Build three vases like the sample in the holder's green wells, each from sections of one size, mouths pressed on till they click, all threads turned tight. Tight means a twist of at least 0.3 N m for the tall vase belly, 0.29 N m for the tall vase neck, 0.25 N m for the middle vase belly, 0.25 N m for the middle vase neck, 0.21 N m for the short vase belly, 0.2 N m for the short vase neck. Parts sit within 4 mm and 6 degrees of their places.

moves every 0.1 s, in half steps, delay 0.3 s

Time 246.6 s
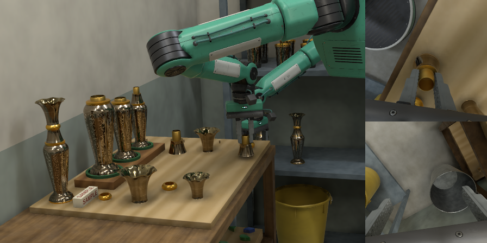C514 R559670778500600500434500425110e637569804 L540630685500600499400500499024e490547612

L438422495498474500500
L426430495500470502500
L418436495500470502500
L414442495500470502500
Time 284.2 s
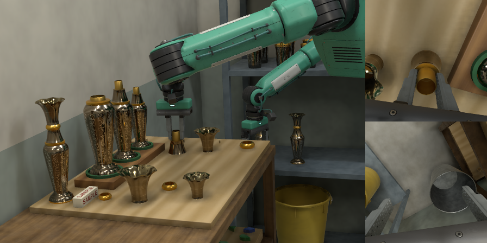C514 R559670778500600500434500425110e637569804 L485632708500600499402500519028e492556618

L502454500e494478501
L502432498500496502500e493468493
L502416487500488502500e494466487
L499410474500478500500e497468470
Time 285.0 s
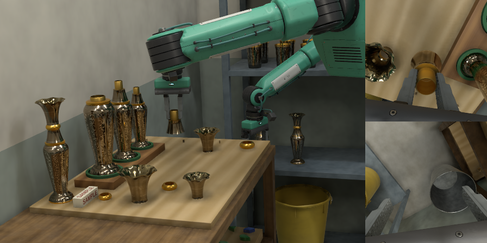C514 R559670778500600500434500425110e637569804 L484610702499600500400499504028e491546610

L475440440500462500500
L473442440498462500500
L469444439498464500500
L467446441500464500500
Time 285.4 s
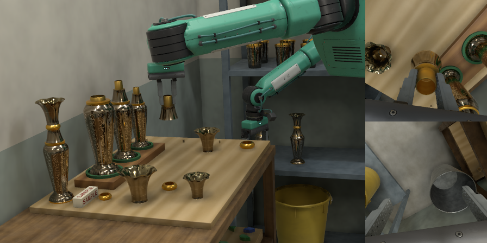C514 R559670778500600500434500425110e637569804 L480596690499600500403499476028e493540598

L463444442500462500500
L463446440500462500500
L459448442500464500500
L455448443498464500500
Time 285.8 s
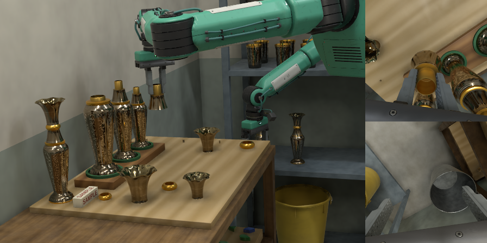C514 R559670778500600500434500425110e637569804 L472585677499600500413499450028e496535587

L452448446498462502500e509480480
L452452448500462502500
L448454448500464500500
L444456449500464500500
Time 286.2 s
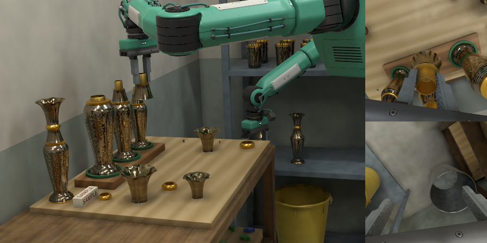C514 R559670778500600500434500425110e637569804 L462574665499600499430499428028e499532580

L438460450500462502500
L436466453498462502500
L435478457498466502500
L437496465500474502500
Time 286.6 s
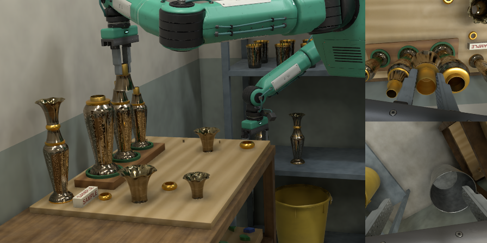C514 R559670778500600500434500425110e637569804 L450565653500600500453500412028e500529578

L451512474500482500500
L473520487
L491518496498498502500
hold
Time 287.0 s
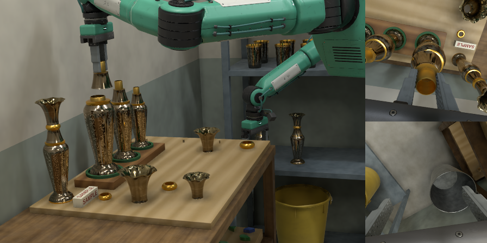C514 R559670778500600500434500425110e637569804 L436564645500600500472500404028e499529580

L504500501
hold
hold
hold
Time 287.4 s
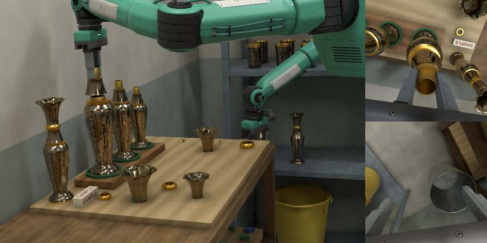C514 R559670778500600500434500425110e637569804 L435567645499600499473499404028e499530580

hold
hold
L506494501
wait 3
L504500501
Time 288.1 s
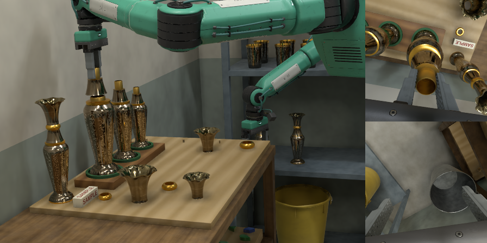C514 R559670778500600500434500425110e637569804 L435567645499600499472499404028e499530580

L505502503
L507504503
L507506503
L504508501
L502508500
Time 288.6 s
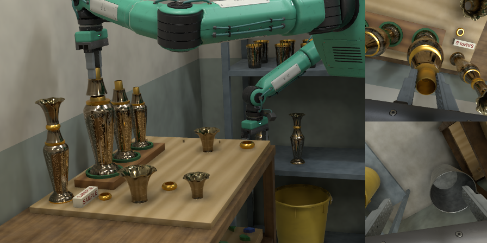C514 R559670778500600500434500425110e637569804 L435568645499600499472499404028e499530580

L502508500e498496502
L504508499
L504508499
L504508499
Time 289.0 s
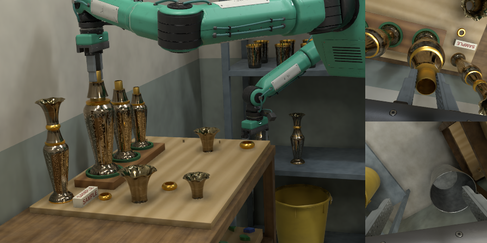C514 R559670778500600500434500425110e637569804 L435570646499600499472499404028e499530579

L504496501
L502496502
hold
hold
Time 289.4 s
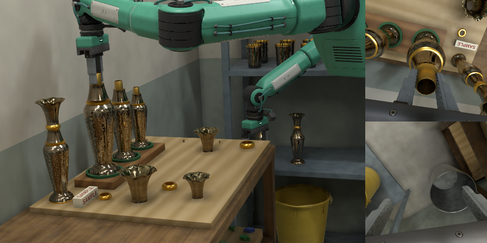C514 R560670778500600500434500425110e637569804 L436571645499600499472499404028e500530579

hold
hold
L502498500500544500500
L502500500500586500500
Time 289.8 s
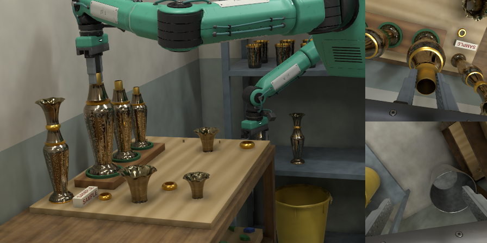C514 R559670778500600500434500425110e637569804 L435571646499600499472499404028e499530579

L504500499498604500500
L504502501498604500500
L504502499498604500500e497498505
L504502499498604498500
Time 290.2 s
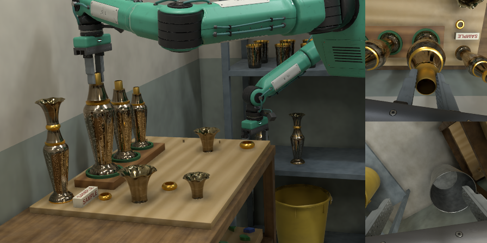C514 R559670778500600500434500425110e637569804 L435571645499600500437499423028e500531579

L504502499498606498500
L504502499498608500500
L504502499498606500500
L504502499498604500500e497498505
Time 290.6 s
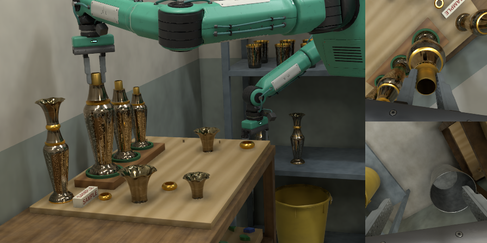C514 R559670778500600500434500425110e637569804 L435571646499600500401499489028e500530579

L504502499498604500500
L504502499498606500500
L504502499498606500500
L504502499498606500500e497498505
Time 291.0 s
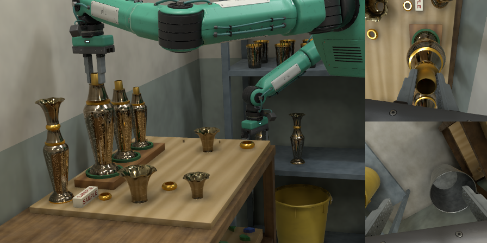C514 R559670778500600500434500425110e637569804 L435571646499600500416499555028e500530579

L504500499498604500500
L504500499498604500500
L502498500498606500500
L502498500498598500500
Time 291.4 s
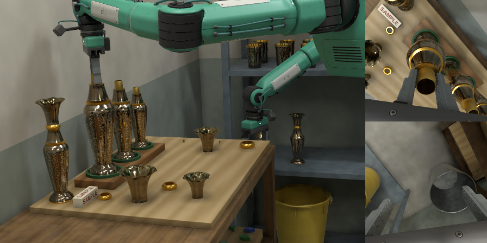C514 R559670778500600500434500425110e637569804 L435571646499600500480500598028e500530579

L504496501498564500500
L504496501
hold
hold
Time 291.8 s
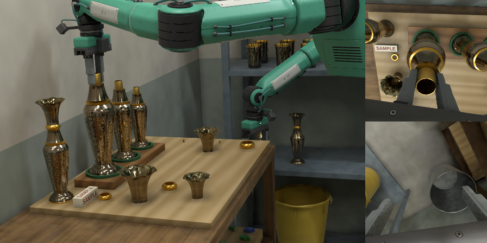C514 R559670778500600500434500425110e637569804 L435571645500600500558500582028e500530579

L504498499500500500523
Le498494502
hold
hold
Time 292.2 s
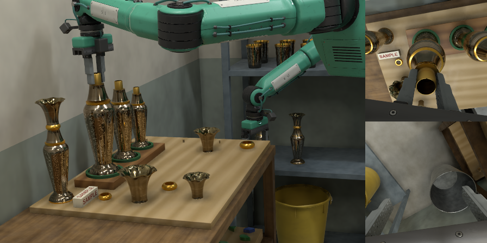C514 R559670778500600500434500425110e637569804 L435571646500600500561500579032e500530579

L504496499500476500500
L504496499500436502500
L502498500500406502500
L504498499500396500500
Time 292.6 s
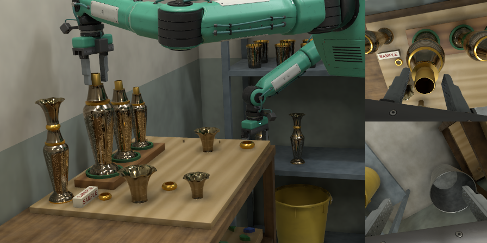C514 R559670778500600500434500425110e637569804 L435571646500600500556500583051e500530579

L504496501500394500500
L502496502500396502500e497496505
L502498502500394502500
L504496499502396502500
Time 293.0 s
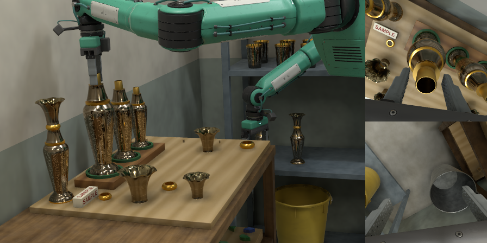C514 R559670778500600500434500425110e637569804 L435571645500600499486500599051e500530579

L504498499502394500500
L504498499500396500500
L502496502500396500500
L504498501500394500500e495496507
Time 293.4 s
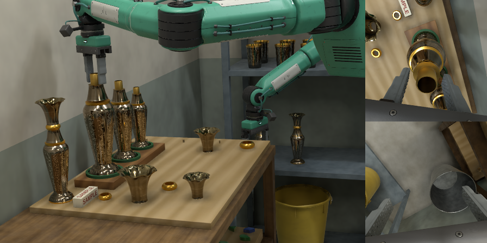C514 R559670778500600500434500425110e637569804 L435571645499600500420499560051e500530579

L504498499500394502500
L504496499500394502500
L504496499502394500500
L502496500502394500500
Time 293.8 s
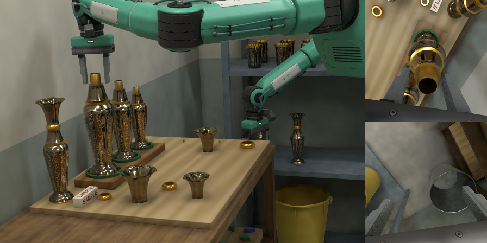C514 R559670778500600500434500425110e637569804 L435571646499600499401499487051e500530579

L502498500500394502500
L504498501500396502500e497498505
L504496501500396500500
L504496499502394500500
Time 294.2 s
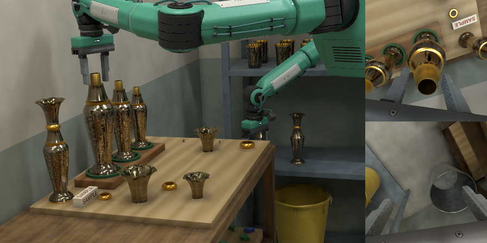C514 R559670778500600500434500425110e637569804 L435571645499600499440499420051e500531579

L504498499502394502500
L504498499500396502500
L502496500500396500500e495494507
L502496502500394500500
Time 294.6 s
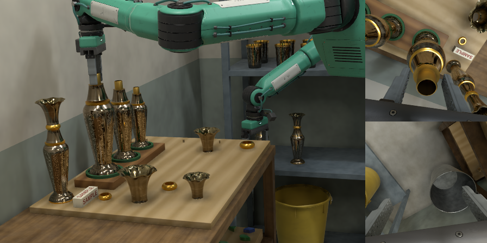C514 R559670778500600500434500425110e637569804 L435571645499600500513500401051e500531579

L504496501500396502500
L504498501502396502500
L504498499502394502500
L504498499500394502500
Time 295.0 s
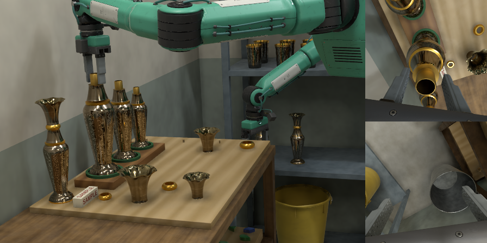C514 R559670778500600500434500425110e637569804 L435571646500600499579500438051e499530580

L504498499500394500500
L502496502502394500500e495494507
L502498500500418502500
L504496499500460502500
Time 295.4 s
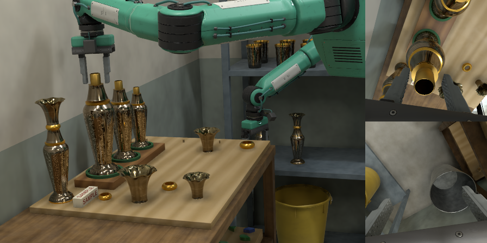C514 R559670778500600500434500425110e637569804 L435571645499600499599501512051e499531579

hold
hold
hold
L502498500500502500460
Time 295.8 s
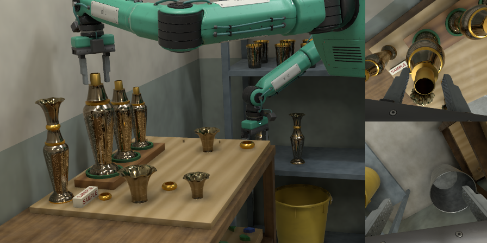C514 R559670778500600500434500425110e637569804 L435571646499600500588501548051e500530579

L502498500500500500460
L504496501500500500460
hold
L504498501500524500500
L504500501500566500500
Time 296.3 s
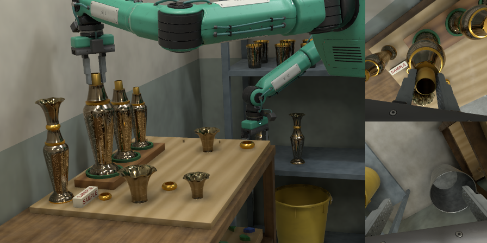C514 R559670778500600500434500425110e637569804 L435571645499600500588501548028e500530579

L504500501498594500500
L504502499498604500500
L502502500500606498500
L502502500498604498500
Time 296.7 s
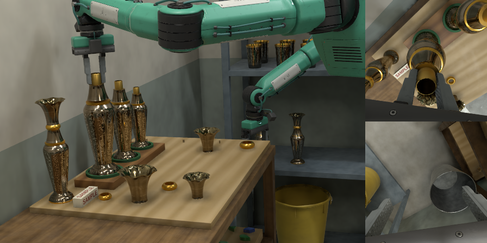C514 R559670778500600500434500425110e637569804 L435571646499600500598501518028e500531579

L504502501498604500500e497496505
L504502499498606500500
L504502499498606500500
L504502499498606498500
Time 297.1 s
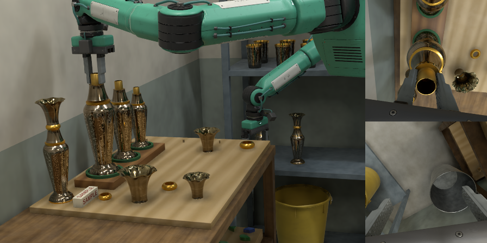C514 R559670778500600500434500425110e637569804 L435571646499600500583500444028e499531579

L504502499498606498500
L504502499498606500500
L504502499498606500500e497498505
L504502499498606500500
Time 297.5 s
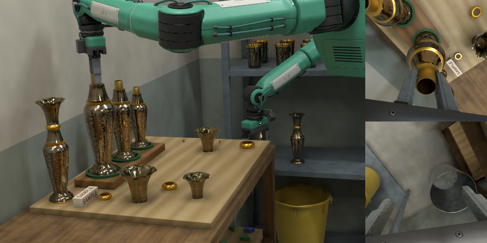C514 R559670778500600500434500425110e637569804 L435571646499600500529500404028e500531579

L502502500498606498500
L502502500498606498500
L504502499498606500500e497498505
L506502499498606500500
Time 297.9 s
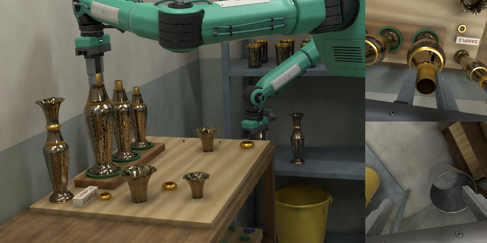C514 R559670778500600500434500425110e637569804 L435571646499600500444499417028e500531579

L504502499498604500500
L504502499498606500500
L504502499498606500500e497498505
L504502499498606500500
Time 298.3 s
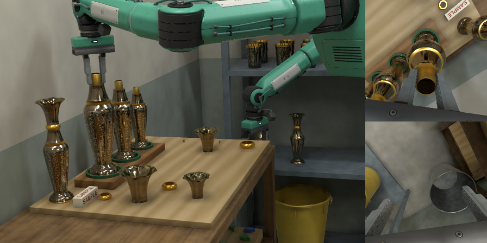C514 R559670778500600500434500425110e637569804 L435571646499600500402499480028e500531579

L504502499498606500500
L504502499498606500500
L502502500498606500500
L502502500498606500500e497496505
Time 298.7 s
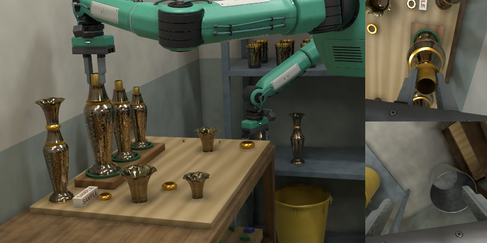C514 R559670778500600500434500425110e637569804 L435571646499600500416499555028e500530579

L504502499498606500500
L504500499498606500500
L504500499498606500500
L504498499498604500500
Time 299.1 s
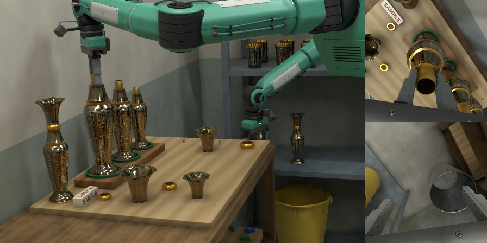C514 R559670778500600500434500425110e637569804 L435571646499600500479500598028e500530579

L504498499498584500500
L504498499500540500500
hold
hold
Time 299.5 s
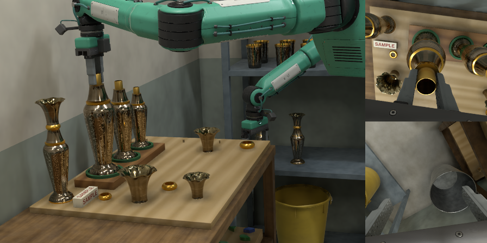C514 R559670778500600500434500425110e637569804 L435571646499600500553501585028e500530579

L504496501498500500523
hold
L502498500500500500500
L502498500
